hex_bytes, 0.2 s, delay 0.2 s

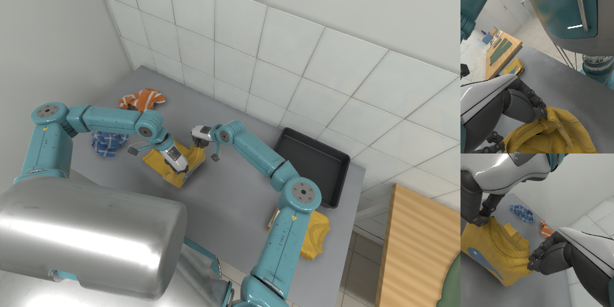R -67 734 434, -10 99 7, -83 -12 55, 0, tips 16 38 125, 21 52 126, 3 46 125. L -144 733 317, -10 99 7, -83 -12 55, 0, tips 15 -37 125, 21 -50 126, 5 -47 125. Base. Camera 1692, 6 88 47, 100 -7 0

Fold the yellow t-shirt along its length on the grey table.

80C7268727767ED7FBFF480080080080080080080080080080C72687476780D803FFF800800800800800800800800800800800800
